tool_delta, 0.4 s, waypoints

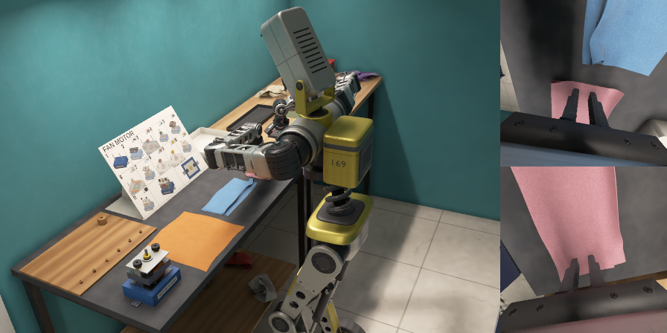R 76 955 1887, 0 100 0, -87 0 49, 18. L -23 954 1714, 8 98 15, -87 0 49, 19. Base. Camera 970, -3 47 88, 100 7 0

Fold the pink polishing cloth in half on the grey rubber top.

R498482501500500500500 L499483501500500500500 B500500500
